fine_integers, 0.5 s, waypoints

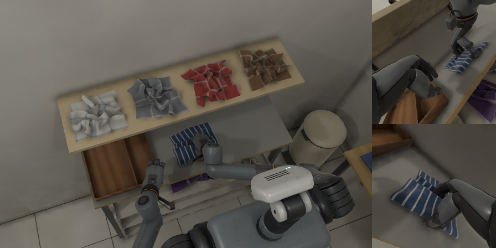R 534 -26 17, 1 0 -100, 100 -5 1, 70, tips 17 6 124, 28 92 125, 6 93 125, -16 90 121. L 471 168 78, 41 -20 -89, -81 37 -46, 26, tips 16 -26 123, 25 -68 125, 6 -68 124, -14 -68 121. Base. Camera -73 291 1501, 44 -19 -88, -34 -94 3
53398,-2594,1667,22737,21613,96,6950,1714,622,12428,2767,9185,12524,560,9260,12490,-1646,9005,12090,47112,16760,7751,-15229,23919,-5874,2576,1645,-2580,12337,2542,-6799,12491,560,-6813,12446,-1449,-6842,12121,0,0,0

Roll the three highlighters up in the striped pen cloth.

53407,-2623,1737,22738,21611,97,5337,1707,1057,12410,2761,8815,12513,560,8884,12489,-1640,8634,12076,47018,16713,7783,-15244,23932,-5836,2602,1662,-2634,12340,2526,-6723,12488,560,-6821,12443,-1441,-6849,12117,-3,0,3
